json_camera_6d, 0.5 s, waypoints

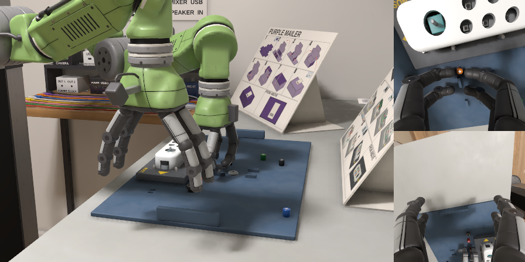R -59 56 668, 1 97 25, -90 -10 43, 126, tips 19 -74 146, 18 74 147, -18 74 147, -18 -74 147. L 33 76 943, 0 97 25, 50 -22 84, 15, tips 18 15 131, 18 -15 131, -18 -15 131, -18 16 131. Base. Camera 331, -1 -97 -25
{"right": {"position": [-0.059, 0.056, 0.668], "rotation": [-0.437, 0.232, -0.869, -0.900, -0.100, 0.425], "gripper": 0.126, "thumb": [0.019, -0.074, 0.146], "index": [0.018, 0.074, 0.147], "middle": [-0.018, 0.074, 0.147], "ring": [-0.018, -0.074, 0.147]}, "left": {"position": [0.033, 0.076, 0.943], "rotation": [-0.868, -0.124, 0.481, 0.496, -0.217, 0.841], "gripper": 0.015, "thumb": [0.018, 0.015, 0.131], "index": [0.018, -0.015, 0.131], "middle": [-0.018, -0.015, 0.131], "ring": [-0.018, 0.016, 0.131]}, "base": [0.000, 0.000, 0.000]}

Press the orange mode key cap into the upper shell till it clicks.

{"right": {"position": [-0.059, 0.056, 0.668], "rotation": [-0.428, 0.232, -0.874, -0.904, -0.101, 0.416], "gripper": 0.126, "thumb": [0.019, -0.074, 0.146], "index": [0.018, 0.074, 0.146], "middle": [-0.018, 0.074, 0.147], "ring": [-0.018, -0.074, 0.147]}, "left": {"position": [0.033, 0.079, 0.944], "rotation": [-0.868, -0.121, 0.483, 0.497, -0.224, 0.838], "gripper": 0.014, "thumb": [0.018, 0.015, 0.131], "index": [0.018, -0.015, 0.131], "middle": [-0.018, -0.015, 0.131], "ring": [-0.018, 0.015, 0.131]}, "base": [0.000, 0.000, 0.000]}
